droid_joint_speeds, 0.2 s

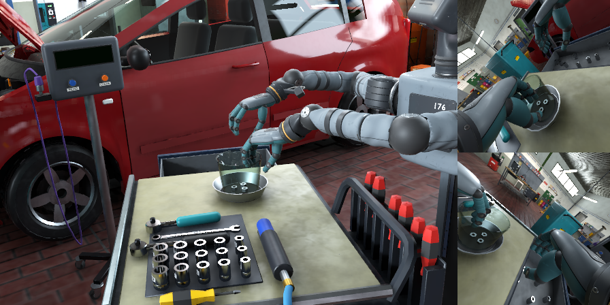R joints 101 127 -90 125 -105 43 -162, 334 -474 260, 36 -9 -93, 90 -24 37, 41, tips 15 19 124, 21 75 125, 4 75 125, -13 76 122, -27 77 109. L joints 92 -15 -93 75 -121 39 -139, 398 -311 224, 15 -27 -95, -39 86 -31, 26, tips 15 -26 125, 21 -68 126, 4 -67 125, -13 -68 122, -27 -70 109. Torso joints 608. Camera 1063 644 687, -48 -81 -34, -85 53 -6

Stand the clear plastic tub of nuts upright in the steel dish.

[0.00, 0.00, 0.00, 0.00, 0.00, 0.00, 0.00, 0.56, 0.000, 0.000, 0.000, 0.000, 0.000, 0.000, 0.000, 0.000, 0.000, 0.000, 0.000, 0.000, 0.000, 0.000, 0.000, 0.03, 0.01, 0.02, 0.02, 0.02, 0.02, 0.00, 0.74, 0.000, 0.000, 0.000, 0.000, 0.000, 0.000, 0.000, 0.000, 0.000, 0.000, 0.000, 0.000, 0.000, 0.000, 0.000, 0.000]
